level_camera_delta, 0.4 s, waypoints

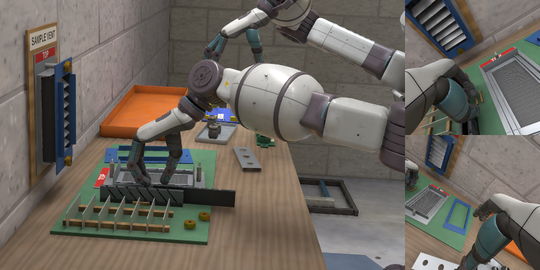R 104 254 1609, 0 100 0, -100 0 3, 119, tips 21 -14 152, 30 130 154, 6 130 155. L -83 453 1280, 0 100 0, 100 0 9, 19, tips 21 -38 153, 30 -78 155, 6 -78 154. Base. Camera 512, 1 26 96, 100 -5 0

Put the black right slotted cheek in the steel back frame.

R500499500 L514463496500474501501t500500500i500500500m500499500 B500500500
